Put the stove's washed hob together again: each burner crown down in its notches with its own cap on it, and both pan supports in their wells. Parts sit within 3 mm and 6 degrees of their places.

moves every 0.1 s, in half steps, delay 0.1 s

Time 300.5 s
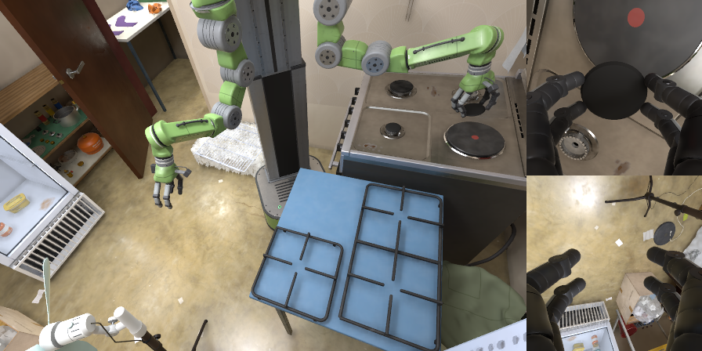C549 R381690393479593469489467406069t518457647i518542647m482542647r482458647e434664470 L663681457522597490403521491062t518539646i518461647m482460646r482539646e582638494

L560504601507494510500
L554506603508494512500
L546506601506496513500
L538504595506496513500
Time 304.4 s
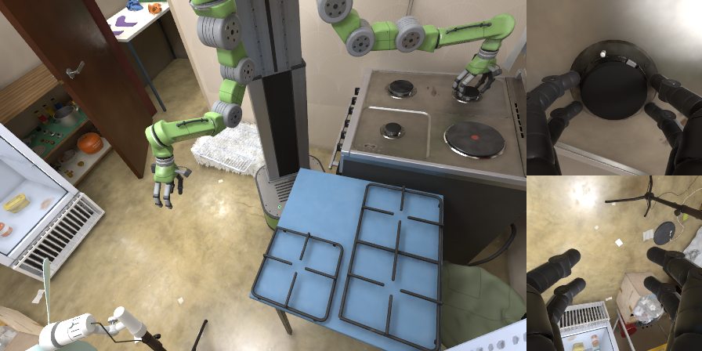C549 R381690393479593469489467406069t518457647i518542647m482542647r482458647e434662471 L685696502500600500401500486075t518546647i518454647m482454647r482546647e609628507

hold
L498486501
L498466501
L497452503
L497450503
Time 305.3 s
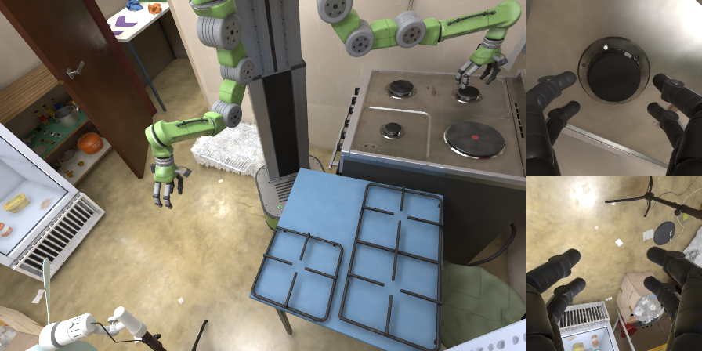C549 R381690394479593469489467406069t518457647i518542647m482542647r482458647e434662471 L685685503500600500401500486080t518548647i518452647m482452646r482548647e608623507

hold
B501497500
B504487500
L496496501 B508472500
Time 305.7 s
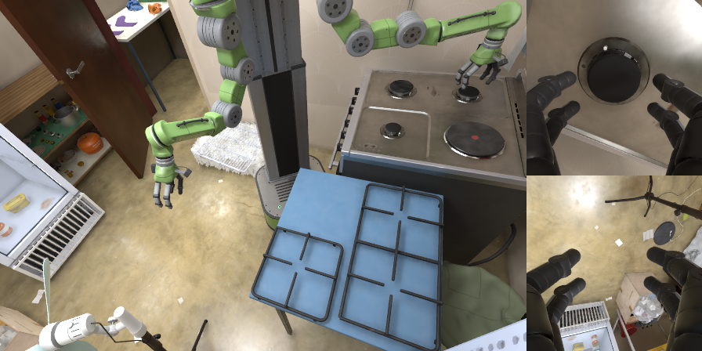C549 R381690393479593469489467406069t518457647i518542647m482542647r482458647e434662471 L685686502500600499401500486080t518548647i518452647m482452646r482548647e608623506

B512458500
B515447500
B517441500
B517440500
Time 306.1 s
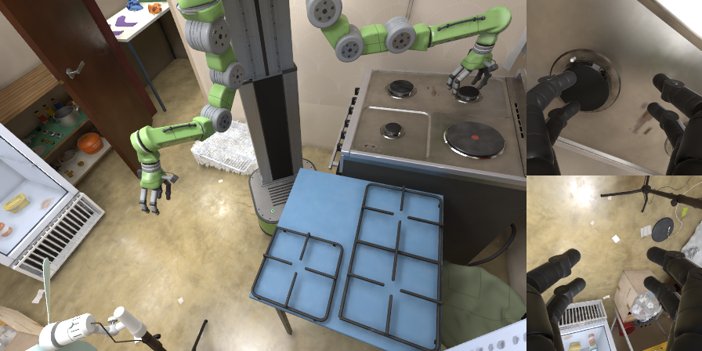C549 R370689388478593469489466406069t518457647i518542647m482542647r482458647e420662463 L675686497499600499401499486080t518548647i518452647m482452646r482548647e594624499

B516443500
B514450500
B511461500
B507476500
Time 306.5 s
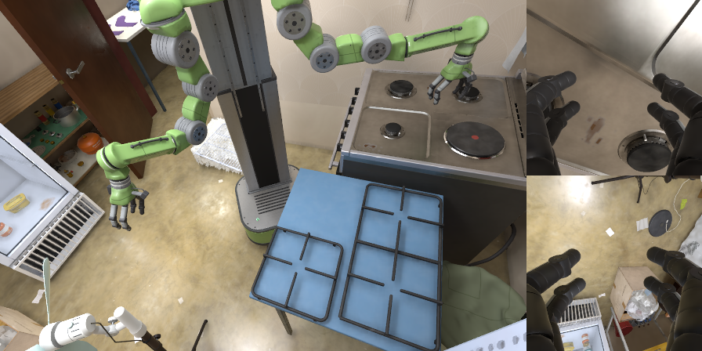C549 R345690374479593469489467406069t518457647i518542647m482542647r482458647e399662451 L649685483500600500401500486080t518548647i518452647m482452646r482548647e573623487

B504489500
B508493500
B518487500
B531478501
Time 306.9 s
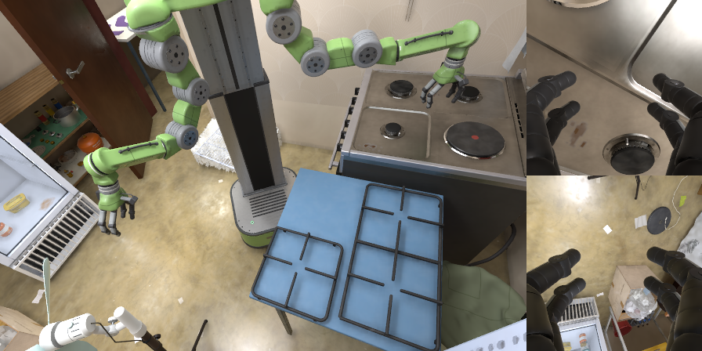C549 R339690370479593469489467406069t518457647i518542647m482542647r482458647e393662447 L643685479500600499401500486080t518548647i518452647m482452646r482548647e567623483

B541470501
B548464500
B550462500
B549463501
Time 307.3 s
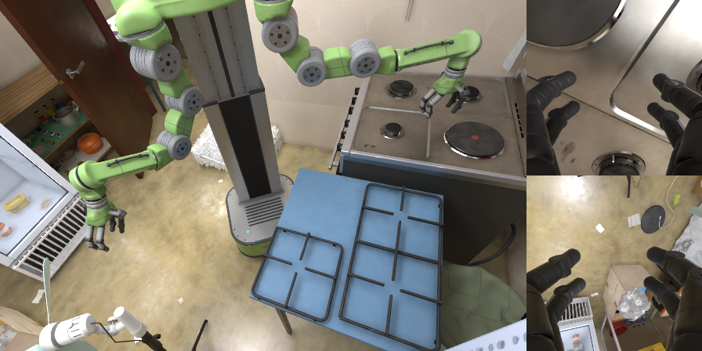C549 R332690353479593469489467406069t518457647i518542647m482542647r482458647e385662429 L637685462500600499401500486080t518548647i518452647m482452646r482548647e559623466

B545467501
B537473500
B526481500
B513490500
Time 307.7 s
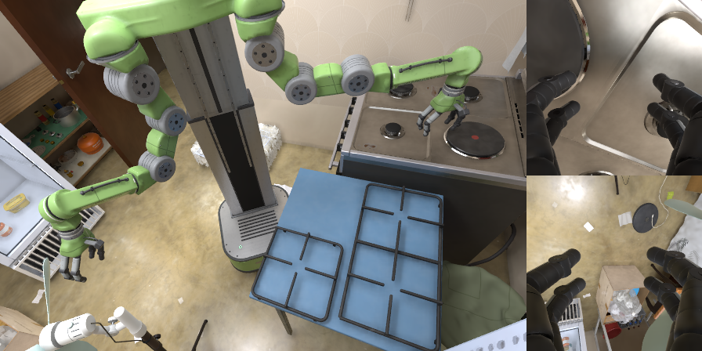C549 R323690331479593469489467406069t518457647i518542647m482542647r482458647e376662409 L627685440500600500401500486080t518548647i518452647m482452646r482548647e550623445

hold
hold
hold
hold
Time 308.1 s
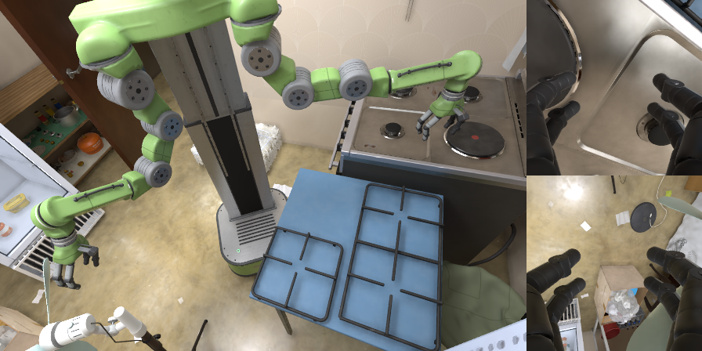C549 R321690328479593469489467406069t518457647i518542647m482542647r482458647e375662405 L625685437500600499401500486080t518548647i518452647m482452646r482548647e548623441

hold
hold
hold
hold
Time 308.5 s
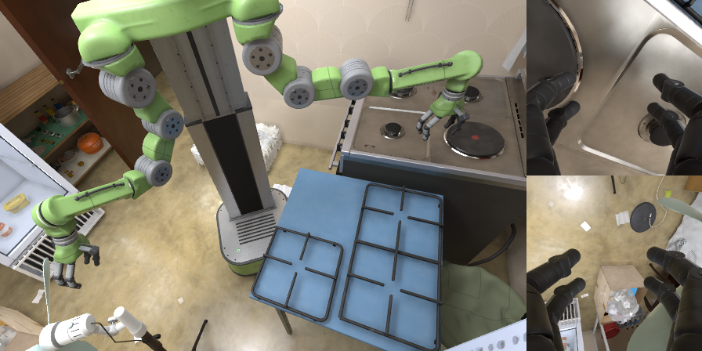C549 R321690327479593469489467406069t518457647i518542647m482542647r482458647e374662405 L626686437500600500401500486080t518548647i518452647m482452646r482548647e549623441

hold
hold
L493498477500502494500t500495500i500503500m500504500r500496500
L488496449499504488500t500490500i500509500m500510500r500491500
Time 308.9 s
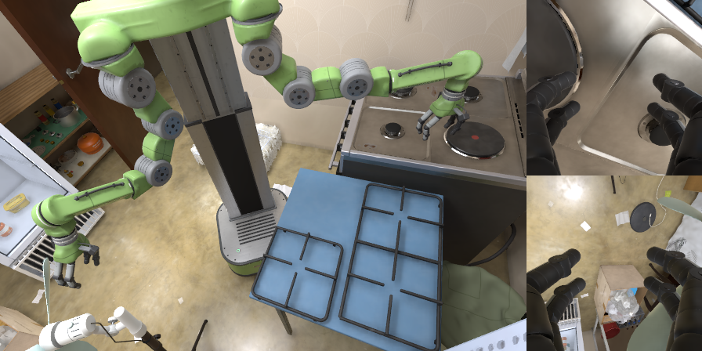C549 R321690328479593469489466406069t518457647i518542647m482542647r482458647e375662405 L626686437500600499401500486080t518548647i518452647m482452646r482548647e549623441

L476496424497506482500t500488500i500511500m500512500r500488500
L468496409496506478500t500489500i500512500m500512500r500488500
L457500400496508478500t500488500i500512500m500512500r500488500
L452502399494508479500t500488500i500512500m500512500r500488500
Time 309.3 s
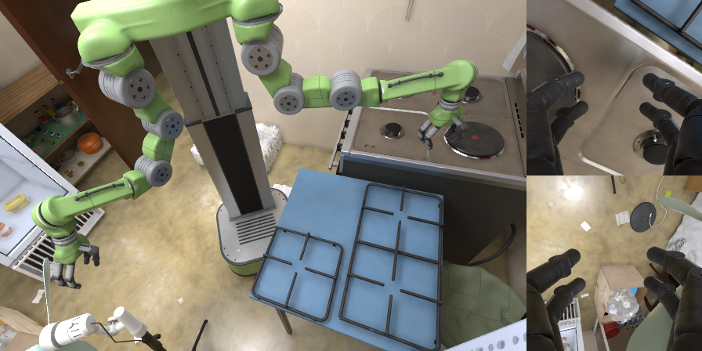C549 R321690327479593469489467406069t518457647i518542647m482542647r482458647e374662405 L623685426509600498401509488060t518537647i518461647m482462646r482538647e539630436

L445506401493508481500t500493500i500512500m500511500r500489500
L439508403491508484500t500496499i500507499m500506499r500494499
L434510407490510488500t500498500i500502500m500501500r500498500
L429514410488510489500t500498500i500502500m500502500r500498500
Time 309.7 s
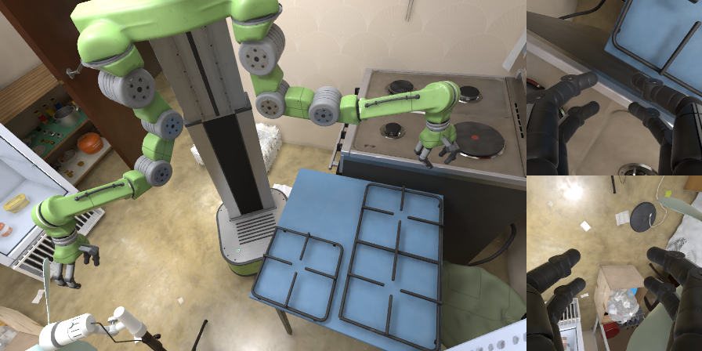C549 R321690327479593469489467406069t518457647i518542647m482542647r482458647e375662405 L612686403525597493403524494033t518525647i518476647m482476646r482524647e524639431

L426516415489510491500t500495499i500507498m500506499r500493498e434534496
Re499502498 L423518418490510493500t500499500i500502500m500501500r500498500e441534496
L419516421491510496500m500500501
L418516424489510499500
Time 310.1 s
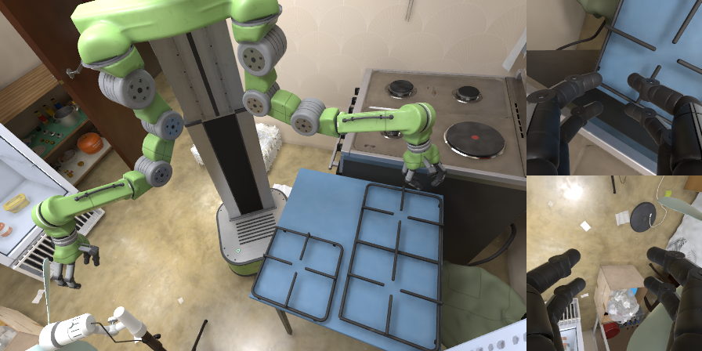C549 R321690327479593469489467406069t518457647i518542647m482542647r482458647e374663405 L599689386531594485405531498025t518521646i518480646m482479646r482520646e510645429

L414516425489510499500
L413516427490510501500
L411518430492510502500
L412518432493512504500
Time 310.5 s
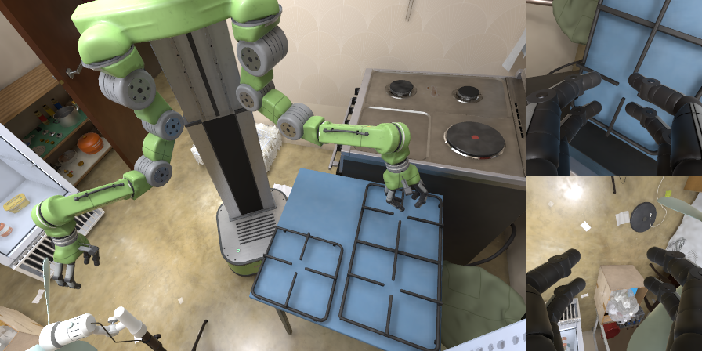C549 R321690327479593469489467406069t518457647i518542647m482542647r482458647e375663405 L579692368531592476406533503028t518522646i518478647m482478647r482521646e500649430

L412516432493512506500
L410516434496512507500
L408516435496512507500
L409516437498512509500
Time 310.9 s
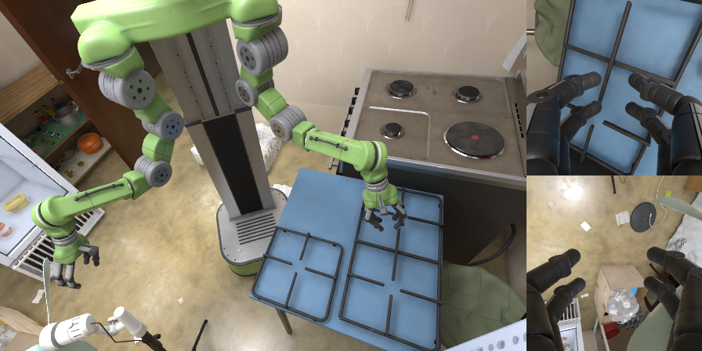C549 R321690327479593469489467406069t518457647i518542647m482542647r482458647e374663405 L561696354526592471405530509028t518522646i518478647m482478647r482521646e494650430

L407516437501512510500
L407514437503512512500
L405514438503512512500
L404514442506510513500
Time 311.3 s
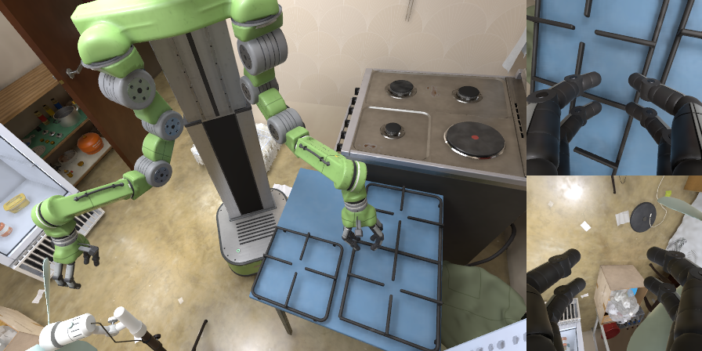C549 R321690327479593469489467406069t518457647i518542647m482542647r482458647e374663405 L544699342520593470405525516028t518522646i518478647m482478647r482521646e492649426

L402514447510510512500
L398514450512510511500
L396514455513510511500
L395514461518510512500
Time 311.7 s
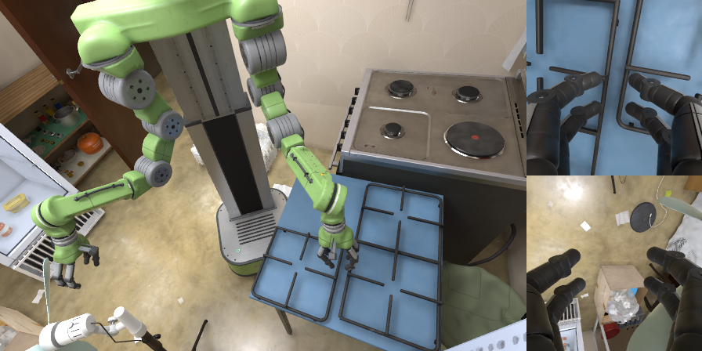C549 R321690327479593469489467406069t518457647i518542647m482542647r482458647e374663405 L524702330511596474404517524028t518522646i518478647m482478647r482521646e491647418

Re500498500 L398514469519510509500e485486442
L404514476519510509500
L415510487518508505500
L427506494518506503500
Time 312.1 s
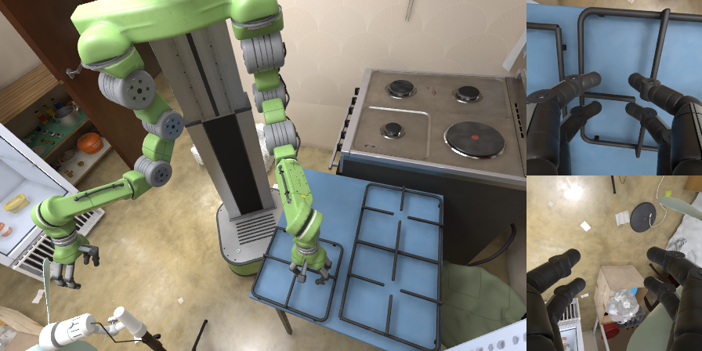C549 R321690327479593469489467406069t518457647i518542647m482542647r482458647e375662405 L500706323502599488406506533028t518522646i518478647m482478647r482521646e487644407

L441506498516506504500
L456504500511504503500
L478502502
L492500502
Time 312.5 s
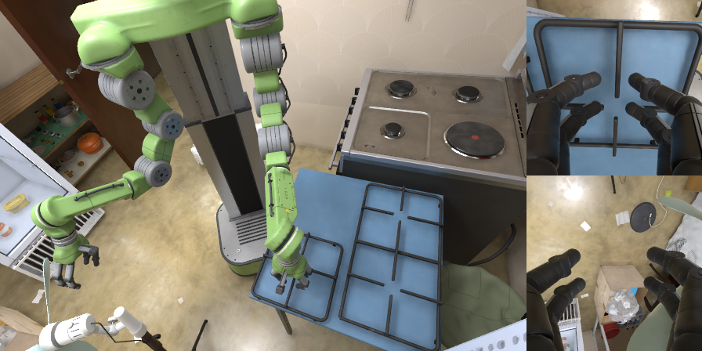C549 R321690327479593469489467406069t518457647i518542647m482542647r482458647e375662405 L488708322501600498407501537028t518522646i518478647m482478647r482521646e484640399

hold
hold
hold
hold
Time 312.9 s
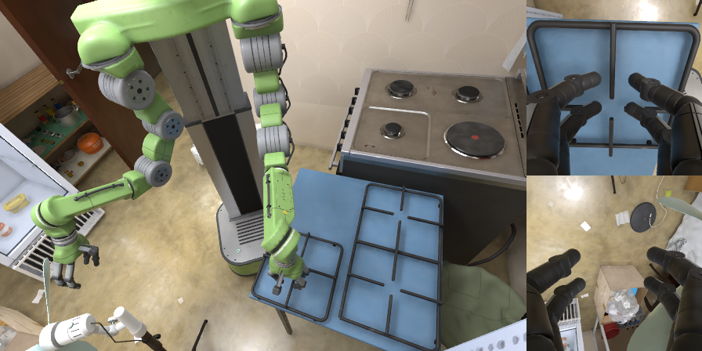C549 R321690327479593469489467406069t518457647i518542647m482542647r482458647e375662405 L486708322500600499407500537028t518522646i518478647m482478647r482521646e483640399

L502500501
L505500503
hold
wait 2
L502522501
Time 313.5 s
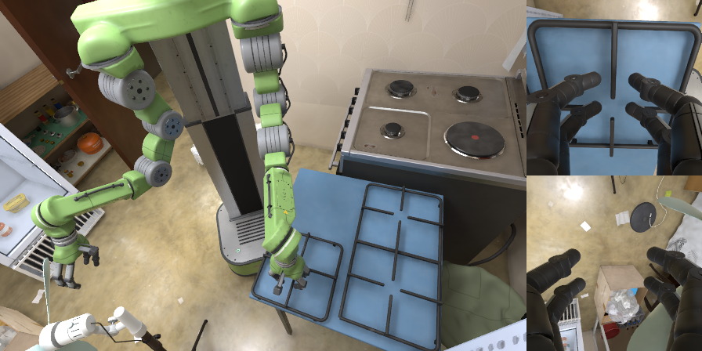C549 R321690327479593469489467406069t518457647i518542647m482542647r482458647e375662405 L486708322500600499407500537028t518522646i518478647m482478647r482521646e484640399

L502544501
L502552501502500501500
L502542499
L502534501
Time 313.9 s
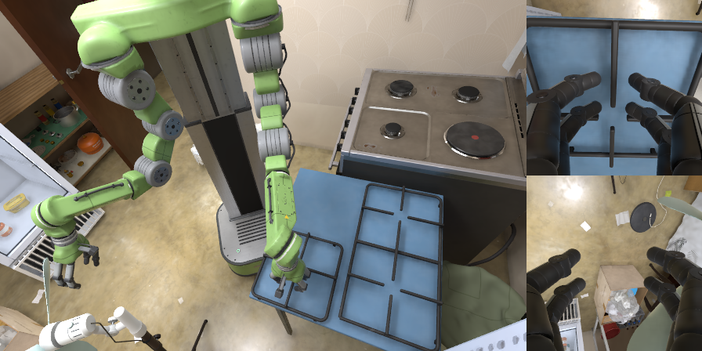C549 R321690327479593469489467406069t518457647i518542647m482542647r482458647e375662405 L486715322500600501407500537028t518522646i518478647m482478647r482521646e484642398

L501530504t500497500i500503500m500504499r500497500
L501520504t500495500i500505500m500506500r500495500
L501512502i500505500m500506500
Lt500495500i500505500m500505500r500495500
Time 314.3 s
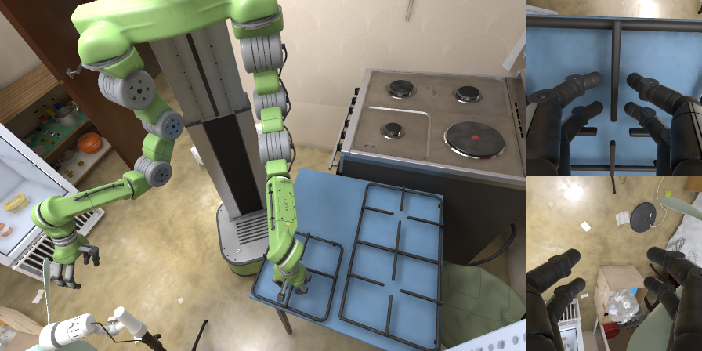C549 R321690327479593469489467406069t518457647i518542647m482542647r482458647e375662405 L486721322500600501407499537025t518520646i518479647m482480647r482520647e484644397

Lt500495500i500505500m500506500r500495500
Lt500495500i500505500m500506500r500495500
Lt500495500i500505500m500506500r500495500
Lt500495500i500505500m500506500r500495500
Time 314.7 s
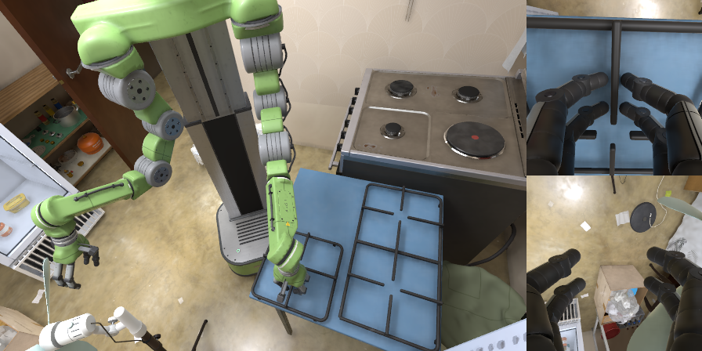C549 R321690327479593469489467406069t518457647i518542647m482542647r482458647e375662405 L486723322500600501407500537011t518513646i518486647m482488647r482513647e484644397

Lt500495500i500506500m500501500r500495500
Lt500499500i500501500m500503499r500499500
Lt500486493i500520490m500522489r500481490
Lt500474484i500536475m500539474r500464476
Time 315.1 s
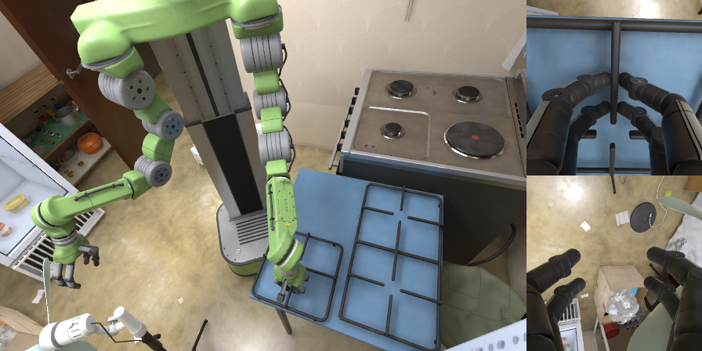C549 R321690327479593469489467406069t518457647i518542647m482542647r482458647e375662405 L486722322500600500407500537005t518510647i518489648m482489648r482510647e484644397

L501498502t500466476i500546462m500547460r500455463
L501486502i500544464m500546462
L501472502t500468477r500456465
L501452502
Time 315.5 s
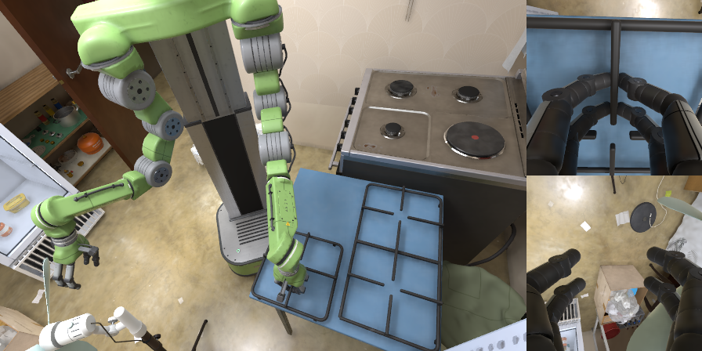C549 R321690327479593469489467406069t518457647i518542647m482542647r482458647e375662405 L486722322500600501407500537001t518508646i518491646m482491646r482508646e484644397

L501438502t500469478
L502426501
L501430502
L501454502
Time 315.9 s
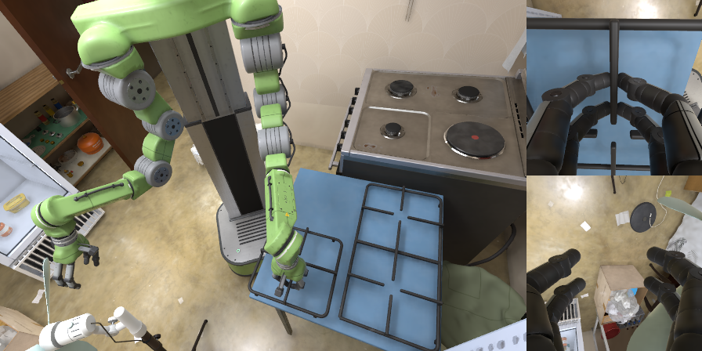C549 R321690327479593469489467406069t518457647i518542647m482542647r482458647e375662405 L486710322499600499407500537001t519508645i518491646m482491647r482508646e484641399

L501480502
hold
L502494499
hold
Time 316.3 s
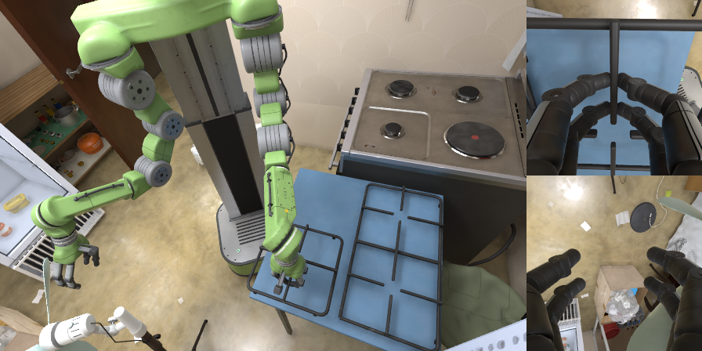C549 R321690327479593469489467406069t518457647i518542647m482542647r482458647e375662405 L486706322499600500407500537001t519508645i518491646m482491647r482508646e484639399

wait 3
L501496504
L499496504
hold
hold
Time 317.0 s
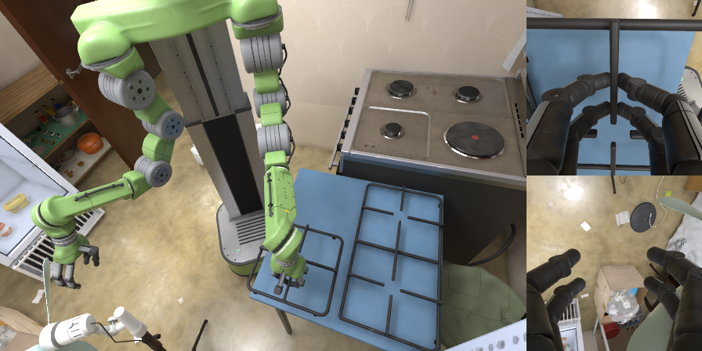C549 R321690327479593469489467406069t518457647i518542647m482542647r482458647e375662405 L486706322499600500407500537001t519508645i518491646m482491647r482508646e484639399

L501494504504500499500
hold
L512490507
L531480514
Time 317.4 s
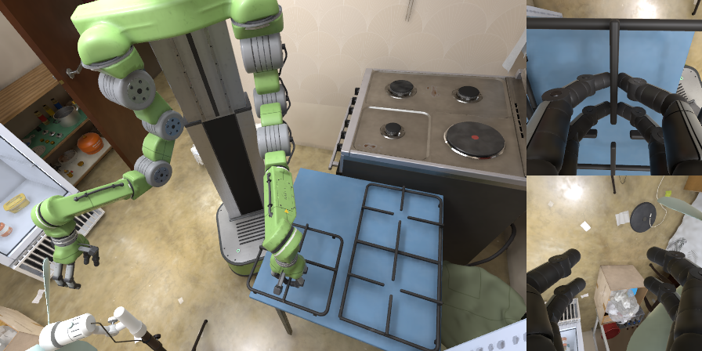C549 R321690327479593469489467406069t518457647i518542647m482542647r482458647e375662405 L486706322500600501407499537001t519508645i518491646m482491646r482508646e484638399

L553470524
L571468536
L584470545
L589470549
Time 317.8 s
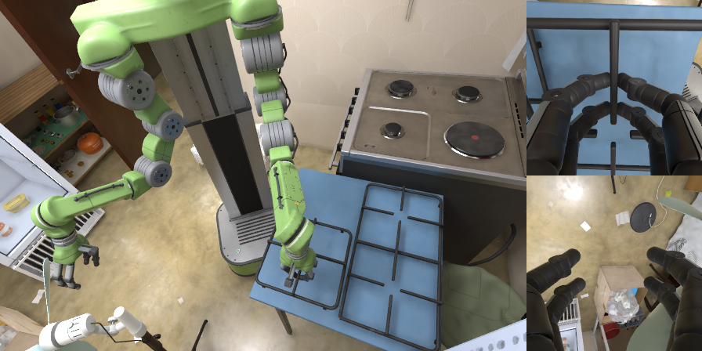C549 R321690327479593469489467406069t518457647i518542647m482542647r482458647e375662405 L496702326500600500407499537001t519508645i518491646m482491647r482508646e487638403

L588470552503502497500
L584472555t500470480m500546462
L582472560
L581472564
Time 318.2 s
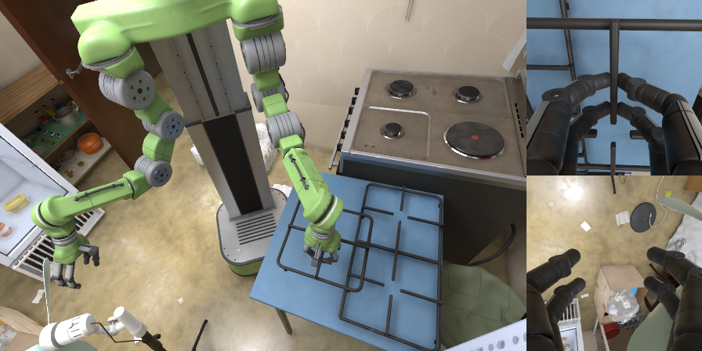C549 R321690327479593469489467406069t518457647i518542647m482542647r482458647e375662405 L513696336500600500407500538001t519508645i518491646m482491647r482508646e492637410

L579472565
L577472567503500497500
L574470570
L573470573
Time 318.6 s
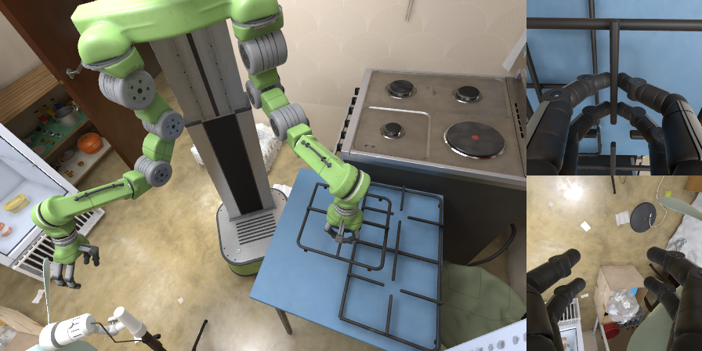C549 R321690327479593469489467406069t518457647i518542647m482542647r482458647e375662405 L528692347500600500407500538001t519508645i518491646m482492647r482508646e495636417

L571472573
L569472574505500496500
L566472577
L564472579
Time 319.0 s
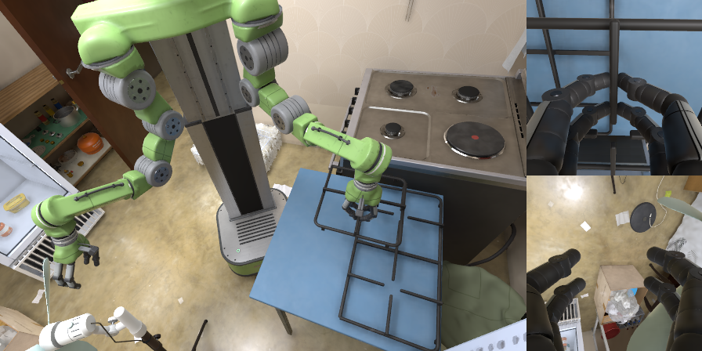C549 R321690327479593469489467406069t518457647i518542647m482542647r482458647e375662405 L544686363501600501407501538001t519508645i518491646m482492647r482508646e498635423

L562472580
L563474582
L561478582
L559482583
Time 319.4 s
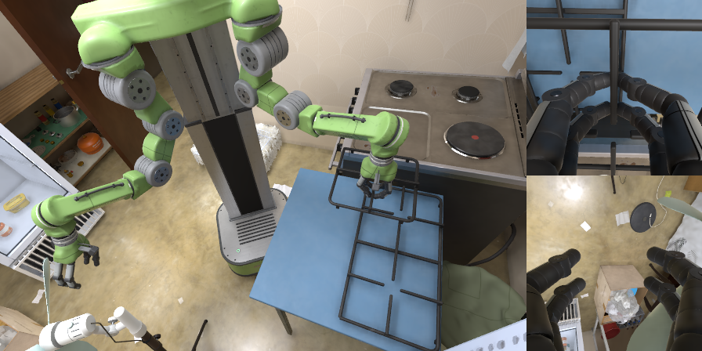C549 R321690327479593469489467406069t518457647i518542647m482542647r482458647e375662405 L556682377502600501407501538001t519508645i518491646m482492646r482508646e500635428

L558482585505500496500
L556484588
L552486589
L551488590
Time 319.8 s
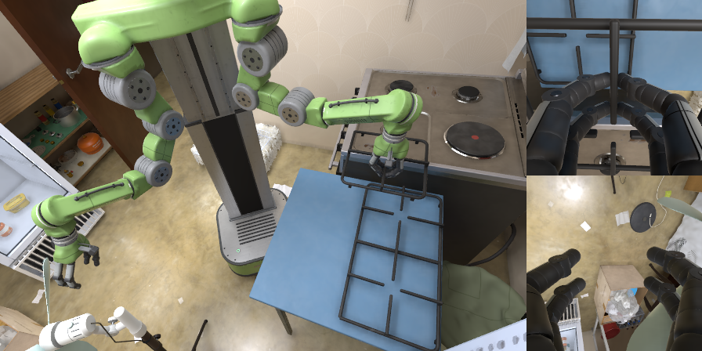C549 R321690327479593469489467406069t518457647i518542647m482542647r482458647e375662405 L570679396502600502407501538001t519508645i518491646m482492646r482508646e503635432

L549488592
L547490593503502497500
L543494594
L540496595503500497500
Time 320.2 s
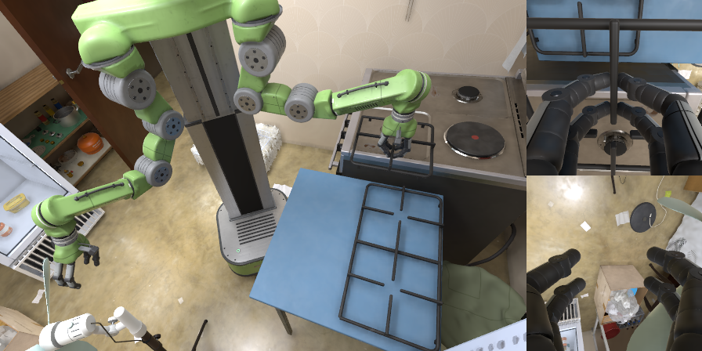C549 R321690327479593469489467406069t518457647i518542647m482542647r482458647e375662405 L580677414502600502408501538001t519508645i518491646m482492646r482508646e508635436

L535500594
L530502591
L524506583505500496500
L518508570
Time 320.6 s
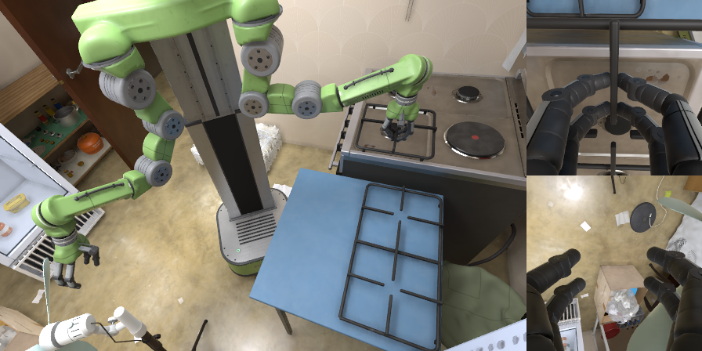C549 R321690327479593469489467406069t518457647i518542647m482542647r482458647e374662405 L588678433503600502408502538001t519508645i518491646m482492646r482508646e513636440

L511508553
L507506540
L503502526
L499498513
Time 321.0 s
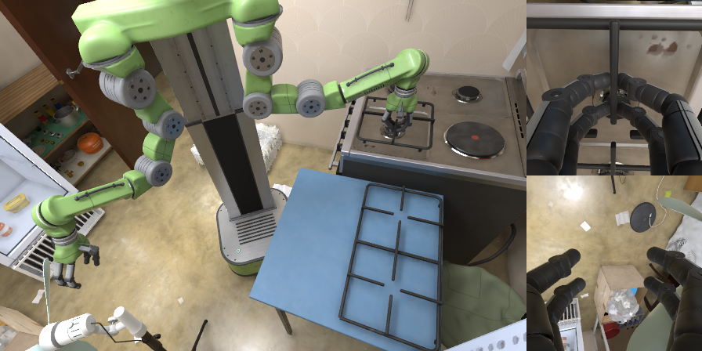C549 R321690327479593469489467406069t518457647i518542647m482542647r482458647e374662405 L592681445504600504408502538001t519508645i518491646m482492646r482508646e515637444

Li500545464m500546461
L498494501
hold
hold
hold
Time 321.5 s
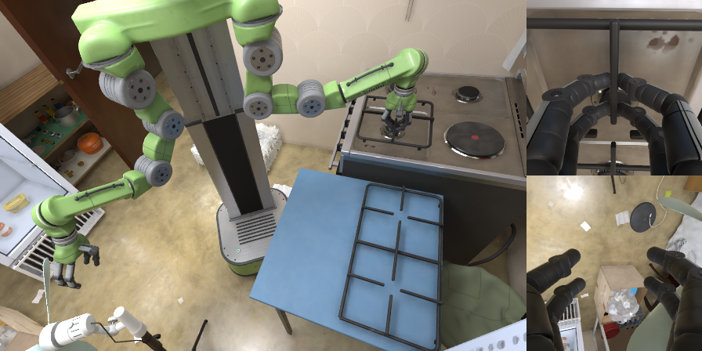C549 R321690327479593469489467406069t518457647i518542647m482542647r482458647e375662405 L592681446504600504408502538001t519508645i518491646m482492646r482508646e515638444

L496494499
hold
hold
hold
L499510502
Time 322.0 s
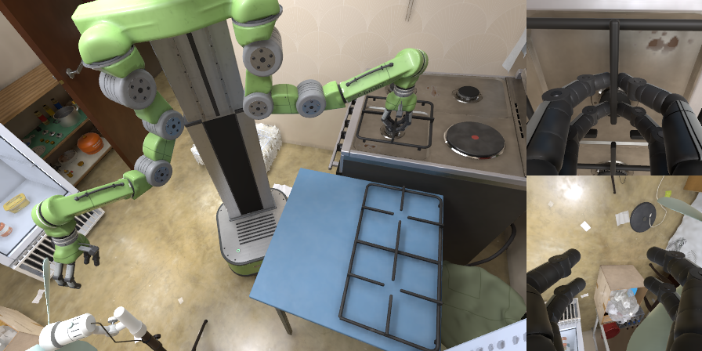C549 R321690327479593469489467406069t518457647i518542647m482542647r482458647e375662405 L592681446504600504408502538001t519508645i518491646m482492646r482508646e515638444

L499524504
L497532505500500500500
L499530504
L497524503
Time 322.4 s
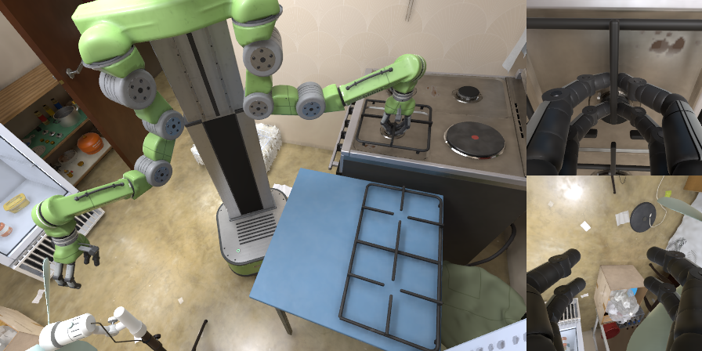C549 R321690327479593469489467406069t518457647i518542647m482542647r482458647e375662405 L592687446504600503408502538001t519508645i518491646m482492646r482508646e514640444

L499516502501500498500
L498512501
L498512501
L496508501
